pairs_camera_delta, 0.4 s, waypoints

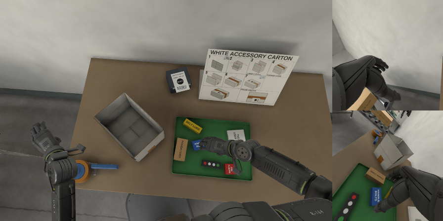R 194 176 879, 1 32 95, -94 -32 12, 75, tips 12 -4 105, 18 83 105, 3 83 105, -11 84 102, -24 83 88. L -434 82 757, -39 -13 91, 55 76 35, 70, tips 12 2 105, 17 -80 105, 3 -81 105, -11 -81 102, -23 -81 89. Base. Camera 1066, 0 -32 -95

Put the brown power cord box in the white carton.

R: position x=-2 y=+0 z=-1 rotation rx=+0.0 ry=+0.1 rz=-0.1 thumb thumb_x=+0 thumb_y=+0 thumb_z=+0 index index_x=+0 index_y=+0 index_z=+0 middle middle_x=+0 middle_y=+0 middle_z=+0 ring ring_x=+0 ring_y=+0 ring_z=+0 little little_x=+0 little_y=-1 little_z=+0 | L: position x=-3 y=+0 z=+1 rotation rx=+0.0 ry=+0.2 rz=-0.1 grip=-1 thumb thumb_x=+0 thumb_y=+0 thumb_z=+0 index index_x=+0 index_y=+0 index_z=+0 ring ring_x=+0 ring_y=+0 ring_z=+0 little little_x=+0 little_y=+0 little_z=+0 | base forward=+13 left=+48 turn_left=+6.9
